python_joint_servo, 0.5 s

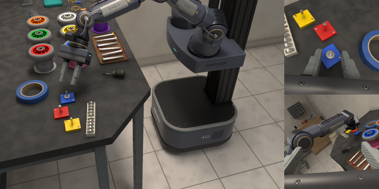R joints -14 -7 -5 119 77 52 97, 394 -41 301, 39 92 -7, 82 -38 -42, 110. L joints -10 55 -39 48 -26 48 -122, 721 436 74, 40 58 -71, 82 -57 0, 36. Torso joints 346. Camera 675 1348 772, -18 -73 -66, -97 24 1
right.servo_j([-0.242, -0.130, -0.096, 2.069, 1.338, 0.912, 1.690])
right.gripper.move(0.110)
left.servo_j([-0.168, 0.964, -0.681, 0.839, -0.448, 0.830, -2.136])
left.gripper.move(0.036)
torso.move(0.346)

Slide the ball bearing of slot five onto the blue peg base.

right.servo_j([-0.242, -0.129, -0.096, 2.068, 1.338, 0.911, 1.690])
left.servo_j([-0.314, 0.837, -0.707, 0.931, -0.494, 0.925, -2.120])
left.gripper.move(0.058)
